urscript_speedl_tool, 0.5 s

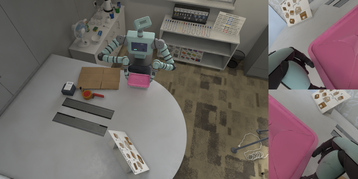R -99 1600 1288, 16 99 -4, -17 -1 -99, 32, tips 11 9 104, 12 70 105, 5 37 62. L 161 1600 1245, -17 99 3, 16 0 99, 32, tips 11 -8 104, 12 -70 105, 5 -37 62. Base. Camera 2758, -1 82 57, 100 2 0

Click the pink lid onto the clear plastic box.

speedl(in_tool([-0.003, 0.002, 0.014, 0.00, 0.00, 0.00]), a=5) # right
rq_move(151) # right
set_thumb([0.004, -0.001, 0.000]) # right
set_index([0.000, 0.000, 0.000]) # right
set_middle([0.000, 0.000, 0.000]) # right
speedl(in_tool([-0.004, -0.002, 0.013, 0.00, 0.00, 0.00]), a=5) # left
rq_move(151) # left
set_thumb([0.002, -0.001, 0.000]) # left
set_index([0.003, 0.000, 0.001]) # left
set_middle([0.000, 0.000, 0.000]) # left
set_base([0.000, 0.000, 0.000])
